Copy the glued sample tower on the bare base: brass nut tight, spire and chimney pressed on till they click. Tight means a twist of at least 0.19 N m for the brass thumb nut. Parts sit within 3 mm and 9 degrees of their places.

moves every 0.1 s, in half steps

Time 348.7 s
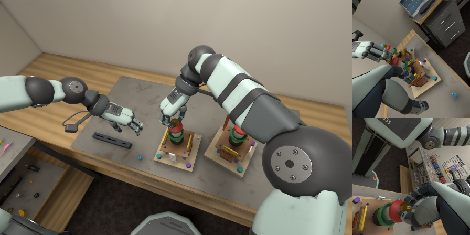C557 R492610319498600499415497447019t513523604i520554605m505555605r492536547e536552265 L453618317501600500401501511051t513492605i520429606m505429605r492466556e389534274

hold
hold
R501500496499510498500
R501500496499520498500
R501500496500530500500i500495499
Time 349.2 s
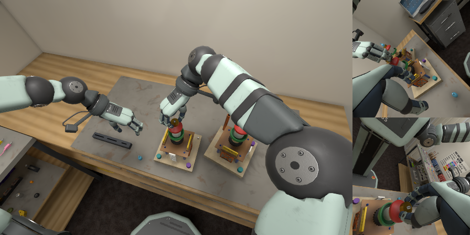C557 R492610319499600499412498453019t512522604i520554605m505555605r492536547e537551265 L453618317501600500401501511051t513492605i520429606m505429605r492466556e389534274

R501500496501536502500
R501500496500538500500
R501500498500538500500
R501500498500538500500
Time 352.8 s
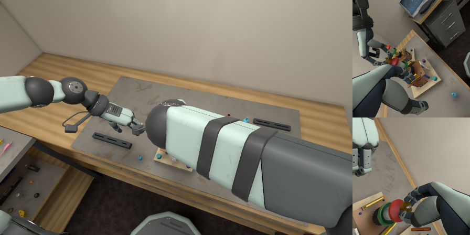C557 R491610319500600502505498600019t514523604i521554605m505555605r492536547e536536250 L453618317501600500401501511051t513492605i520429606m505429605r492466556e389534275

R502502499500536500500
R502502499500536500500
R502500499500536500500e456504514
R502500499500536500500e456506514
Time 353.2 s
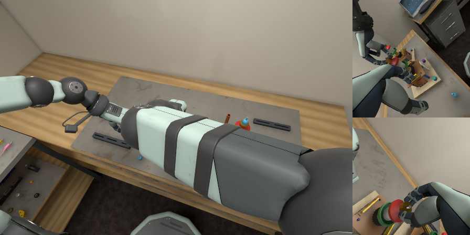C557 R491610319500600502530498595019t514522604i521553605m505555605r492536547e528535252 L453618317501600500401501511051t513492605i520429606m505429605r492466556e389534275

R502500499500532500500e462506513
R501500498500526500500
R501500498500514500500
hold
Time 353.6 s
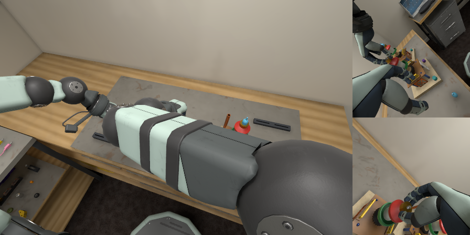C557 R491610319501600502547498588019t513522604i521553605m505555605r492536547e522536254 L453618317501600500401501511051t513492605i520429606m505429605r492466556e389534275

hold
Rt501506499i499498499m500498499
Rt499500500i500499500m500499500
Rt500499500i500501500m500501500
hold
Rt500499500i500501500m500502500
R501500498i500502500
Rt500495500i500505500m500505500
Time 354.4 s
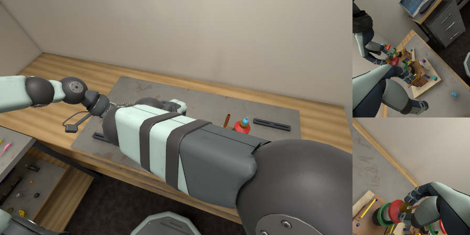C557 R491610319501600502547498588024t513520605i521555605m505557605r492536547e522536254 L453618317501600500401501511051t513492605i520429606m505429605r492466556e389534275

Rt500493500i500509500m500507500r500499504
Rt500494500r500498505
Rt500498500i499505500r500498506
Rr500499505
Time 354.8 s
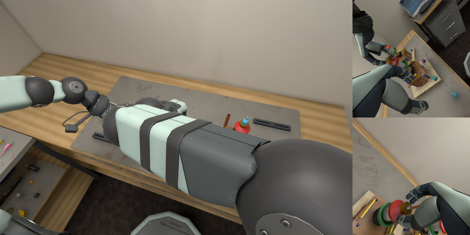C557 R491610319501600502547498588037t513514605i521564605m505564605r492534552e522536254 L453618317501600500401501511051t513492605i520429606m505429605r492466556e389534275

hold
hold
hold
R503500495498486501500
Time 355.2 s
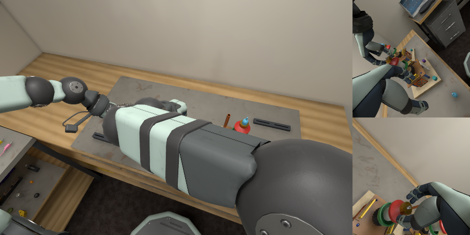C557 R491610319501600502546498589037t513514605i520564605m505564605r492534555e522536254 L453618317501600500401501511051t513492605i520429606m505429605r492466556e389534275

R503500495496466499500
R505498496498444501500
R503498497498428501500
R503498497500420500500
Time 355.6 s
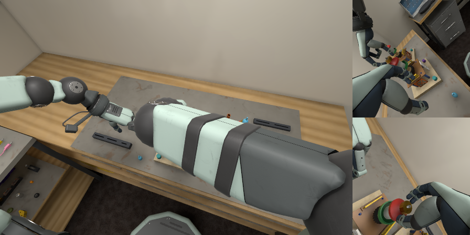C557 R492610319501600500505500600037t513514605i520564605m505564605r492534555e534536251 L453618317501600500401501511051t513492605i520429606m505429605r492466556e389534275

R501498498500416500500
R499498498501416502500
R501500498501416502500
R501500498500418500500e554538506
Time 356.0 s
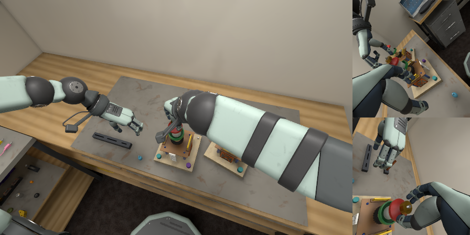C557 R492610319500600500447500585037t513514605i520564605m505564605r492534555e550541249 L453618317501600500401501511051t513492605i520429606m505429605r492466556e389534275

R501498498500416500500
R501498498500416500500
R501498498500418500500
R499500496500416500500
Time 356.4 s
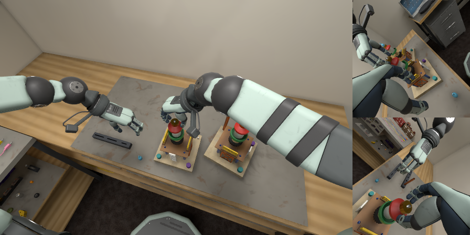C557 R492610319500600500409500540037t513514605i520564605m505564605r492534555e554546252 L453618317501600500401501511051t513492605i520429606m505429605r492466556e389534275

R499498498500416500500
R499498496501416502500
R499498496501418502500
R501500496500418500500
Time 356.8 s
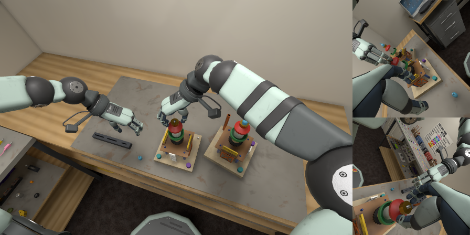C557 R492610319499600500402499481037t513514605i520564605m505564605r492534555e546549259 L453618317501600500401501511051t513492605i520429606m505429605r492466556e389534275

R501500496500420500500
R500500494500436500500
R502500493500454500500
R505500495499476498500
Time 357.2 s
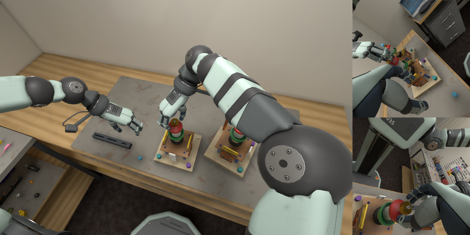C557 R492610319499600500418499442037t513514605i520564605m505564605r492534555e535552266 L453618317501600500401501511051t513492605i520429606m505429605r492466556e389534274

hold
R501500496500500500500
hold
Rt500502500i500498500m500498500
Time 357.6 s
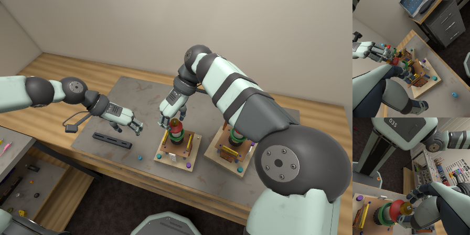C557 R492610319499600500419500441037t513514605i520564605m505564605r492534555e534552266 L453618317501600500401501511051t513492605i520429606m505429605r492466556e389534274

R501498498t500505500i500495500m500495500
Rt500505500
Rt500505500i500495500m500495500
Rt500504500i500495500m500495500
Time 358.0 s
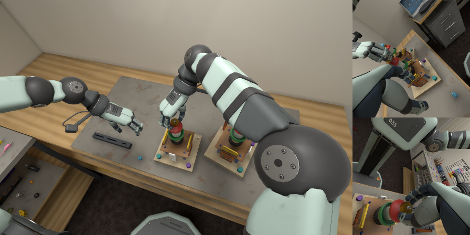C557 R492610319499600500419500441026t513520605i520558605m505558605r492534555e534552266 L453618317501600500401501511051t513492605i520429606m505429605r492466556e389534274

Rt499504500i500495500m500495500
Rt499504500i500495500m500495500
Rt500499500i500495500m500499500
Rt500501500i500498500
Rt500506498i500498499m500497498
Rt501512497i499497498m500495498r500500498
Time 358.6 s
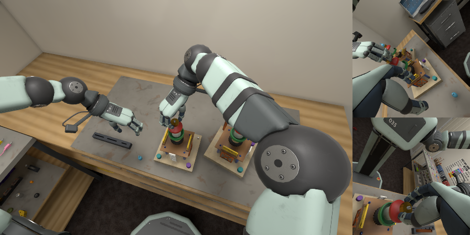C557 R492610319500600500419500442021t513520605i520554606m505555605r492534555e534552266 L453618317501600500401501511051t513492605i520429606m505429605r492466556e389534274

R501498498500510500500t501510498
R501498498500520500500r500500497
R501498498500530500500t500508498
R501498498500536500500r500500498
